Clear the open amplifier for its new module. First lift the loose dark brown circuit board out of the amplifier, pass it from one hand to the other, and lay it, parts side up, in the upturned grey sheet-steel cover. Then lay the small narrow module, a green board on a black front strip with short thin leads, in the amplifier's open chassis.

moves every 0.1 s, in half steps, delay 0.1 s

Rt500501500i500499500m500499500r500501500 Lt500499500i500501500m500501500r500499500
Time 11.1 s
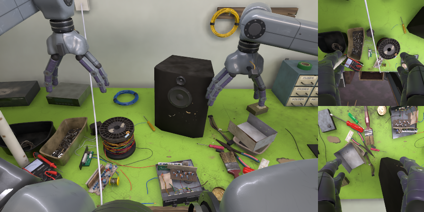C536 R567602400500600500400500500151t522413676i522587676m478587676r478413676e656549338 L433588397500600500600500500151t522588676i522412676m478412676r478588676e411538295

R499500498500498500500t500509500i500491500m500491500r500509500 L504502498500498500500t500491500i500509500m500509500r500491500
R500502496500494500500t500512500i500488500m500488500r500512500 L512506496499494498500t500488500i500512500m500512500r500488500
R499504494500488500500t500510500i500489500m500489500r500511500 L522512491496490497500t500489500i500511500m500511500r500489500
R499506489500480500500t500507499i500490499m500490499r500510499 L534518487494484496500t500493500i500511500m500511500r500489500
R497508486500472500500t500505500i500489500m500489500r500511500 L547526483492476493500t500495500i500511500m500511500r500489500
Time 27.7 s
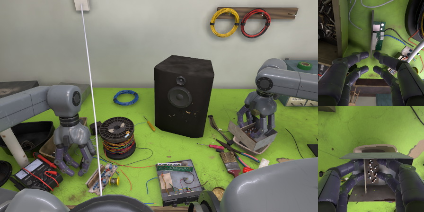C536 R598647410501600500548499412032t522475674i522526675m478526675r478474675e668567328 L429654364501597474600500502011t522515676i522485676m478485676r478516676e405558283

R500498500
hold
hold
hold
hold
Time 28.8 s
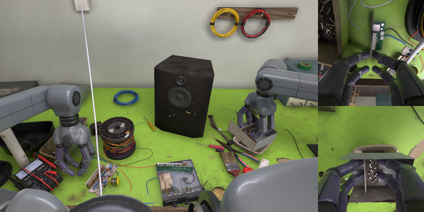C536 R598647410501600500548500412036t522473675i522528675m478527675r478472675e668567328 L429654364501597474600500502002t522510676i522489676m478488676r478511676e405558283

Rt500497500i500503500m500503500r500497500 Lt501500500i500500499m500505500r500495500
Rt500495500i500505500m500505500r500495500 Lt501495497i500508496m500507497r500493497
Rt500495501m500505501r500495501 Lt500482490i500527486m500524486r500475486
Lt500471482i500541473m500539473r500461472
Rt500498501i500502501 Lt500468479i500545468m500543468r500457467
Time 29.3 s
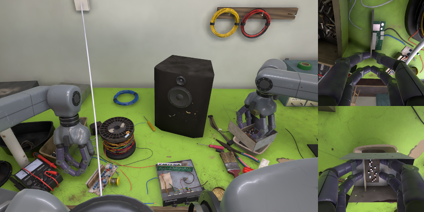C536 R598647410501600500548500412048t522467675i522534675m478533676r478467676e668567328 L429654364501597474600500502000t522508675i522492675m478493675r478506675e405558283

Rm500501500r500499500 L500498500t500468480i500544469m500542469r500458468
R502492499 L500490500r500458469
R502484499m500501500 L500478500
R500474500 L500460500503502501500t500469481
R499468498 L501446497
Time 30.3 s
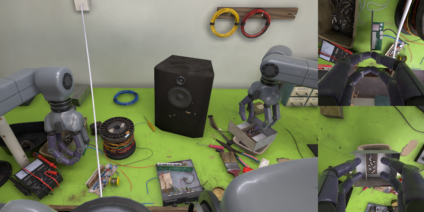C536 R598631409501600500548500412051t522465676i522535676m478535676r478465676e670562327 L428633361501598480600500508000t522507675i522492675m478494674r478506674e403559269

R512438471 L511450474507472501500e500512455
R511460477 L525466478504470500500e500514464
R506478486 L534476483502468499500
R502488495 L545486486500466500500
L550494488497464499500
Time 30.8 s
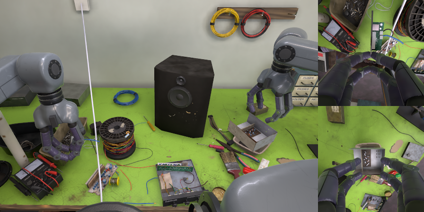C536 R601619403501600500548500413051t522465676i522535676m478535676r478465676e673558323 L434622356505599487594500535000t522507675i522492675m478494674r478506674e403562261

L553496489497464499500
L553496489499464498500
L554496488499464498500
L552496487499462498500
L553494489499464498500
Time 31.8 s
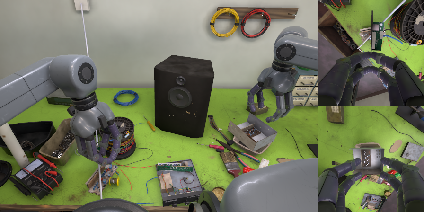C536 R601619403501600500548499412051t522465676i522535676m478535676r478465676e673558324 L466621350515599492549500587000t522507675i522492675m478494674r478506674e403560264

L603512499500474496500
L605516503500478496500
L604516505500480496500
L604516505499482494500i501544469
L605516507499484494500i501544469e521470581
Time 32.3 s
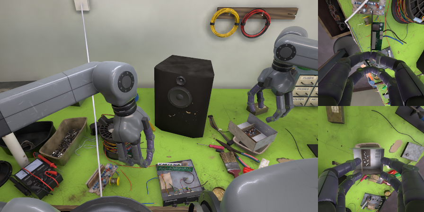C536 R601619403501600500548499412051t522465676i522535676m478535676r478465676e673558324 L494625351519598495528500596000t522507675i522492675m478494674r478506674e405556283

L606516506500482496500i501544469e527462587
L605516507502482495500i501544469
L606518505502482495500i501544469
L604516505502482495500i501544469
L602518506500482496500i502544469
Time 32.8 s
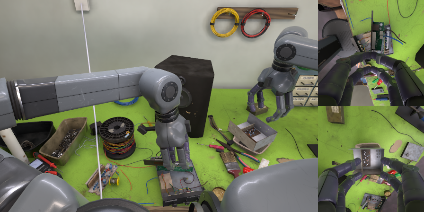C536 R601619403501600500548499412051t522465676i522535676m478535676r478465676e673558324 L523629352523597498511500599000t522507675i522492675m478494674r478506674e416548308

L593526506500484496500i502544469e556488579
L577536506502488495500i502544468e553494565
L547548503503492496500i502544468
L517554503i502544469
L501548502i502544469
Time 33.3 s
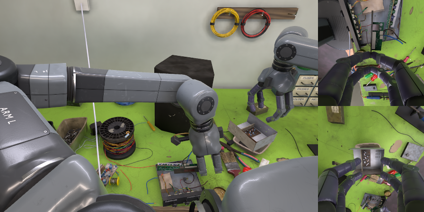C536 R601619403501600500548499412051t522465676i522535676m478535676r478465676e673557324 L543639354526597500500500600000t522507675i522492675m478494674r478506674e428548324

L498532501i502544468
L500516500i502544468
L501504502i502544468
Li502544468
Li502544468
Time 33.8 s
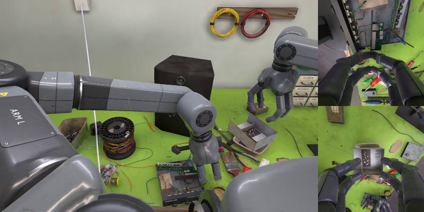C536 R601619403501600500548499412051t522465676i522535676m478535676r478465676e673557324 L543645354526597501500499600000t522507675i522492675m478494674r478506674e428550325

Lt499470481i502544468
Li502544468
Li502544468
Li502544468
R500500500 Li502544468
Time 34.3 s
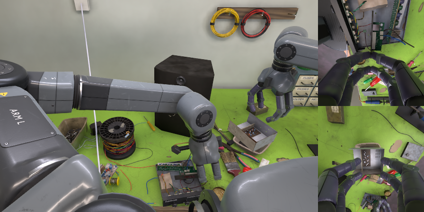C536 R601619403501600500548499412051t522465676i522535676m478535676r478465676e673557324 L542645354526597501500499600000t522507675i522492675m478494674r478506674e428550325

Li502544468
Lt500470481i502544468
Li502544468
L500502500i502544468
L498506501499502498500i502544468
L496508500i502544468
L496510500498502501500i502544468
L497510499i502544468
L498510501500502500500i502544468
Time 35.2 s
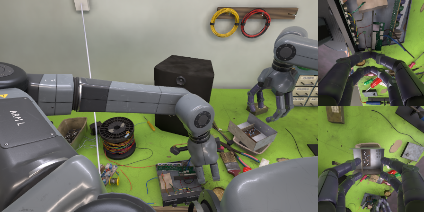C536 R601619403501600500548499412051t522465676i522535676m478535676r478465676e673557324 L542647354526596499501500600000t522507674i522492675m478494674r478506674e428551325

L498510501i502544468
L500510500i502544468
L500510500i502544468
L500510500i502544468
L499510498i502544468
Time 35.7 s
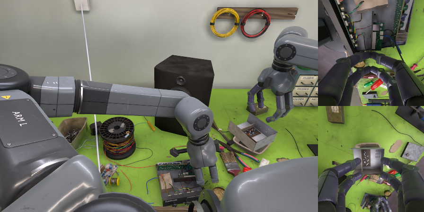C536 R601619403501600500548499412051t522465676i522535676m478535676r478465676e673557324 L542650354527596500502500600000t522507675i522492675m478494674r478506674e428553325

L499510498i502544468
L500510500i502544468
L500510500i502544468
Li502544468
Li502544468
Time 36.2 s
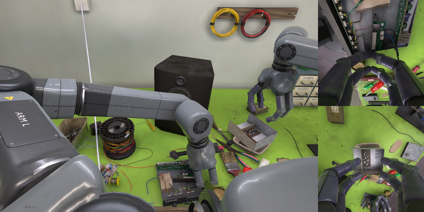C536 R601619403501600500548499412051t522465676i522535676m478535676r478465676e673557324 L542652354526596499502500600000t522507674i522492675m478494674r478506674e428553326

L500502500i502544468
Li502544468
Lt500472484i502541473m500538474r500461474
Lt500487494i501520490m500519490r500481490
Lt500501500i500500501m500500501r500500501
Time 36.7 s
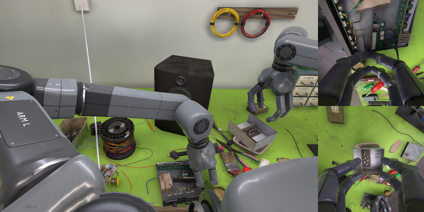C536 R601619403501600500548499412051t522465676i522535676m478535676r478465676e673557324 L542652354526597500502500600000t522507675i522492675m478493674r478506675e428553326

Lt500502500i500499500m500499500r500501500
Lt500502499i500498499m500498499r500502499
Lt500503499i500497499m500497499r500503499
Lt500503500i500497500
Li500497500m500498500
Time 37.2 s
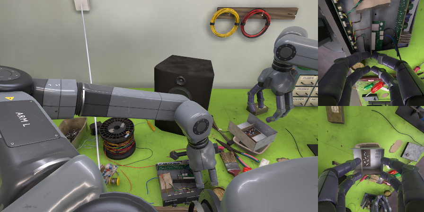C536 R601619403501600500548499412051t522465676i522535676m478535676r478465676e673557324 L542653354526596500502500600005t522512674i522488675m478489674r478510675e428554326

Lm500498500r500503500
L500492500t500502501i500499501m500497501r500504501
L500484500i500499501m500497501
L500476500t500502501e498486496
L502468499e498480496
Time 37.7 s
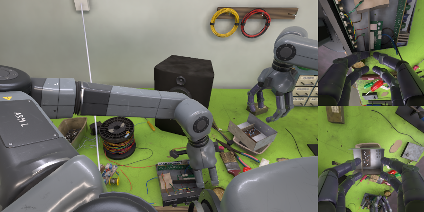C536 R601619403501600500548499412051t522465676i522535676m478535676r478465676e673558324 L541649354527596500502500600010t522514676i522485676m478486675r478514676e428552325

L502460499m500499500r500501500
L500452500t500501500i500499500
L491442500r500501500
L480432501
L472432498
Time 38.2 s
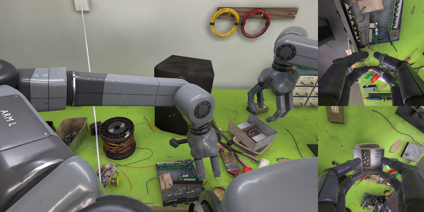C536 R601619403501600500548499412051t522465676i522535676m478535676r478465676e673558324 L540635354527596500502500600012t522515676i522484676m478485675r478515676e424548320

L470442499
L476458501m500499501
L485476501
L492488502
hold
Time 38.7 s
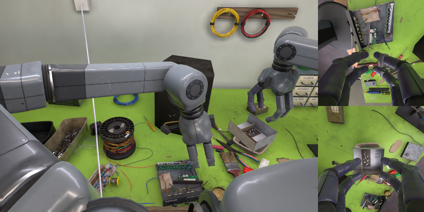C536 R601619403501600500548499412051t522465676i522535676m478535676r478465676e673558324 L534625354527596500502500600012t522515676i522484676m478484676r478515676e420546314

hold
hold
hold
hold
hold
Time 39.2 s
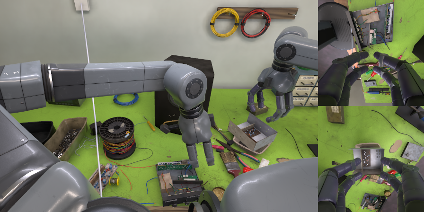C536 R601619403501600500548499412051t522465676i522535676m478535676r478465676e673558324 L534625354527596500502500600012t522515676i522484676m478484676r478515676e420546314

hold
hold
hold
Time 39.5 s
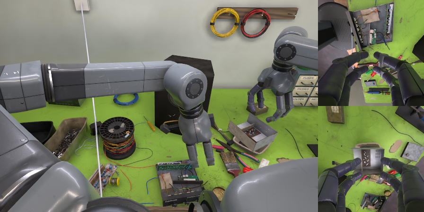C536 R601619403501600500548499412051t522465676i522535676m478535676r478465676e673558324 L534625354527596500502500600012t522515676i522484676m478484676r478515676e420546314

hold
hold
hold
hold
hold
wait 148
done
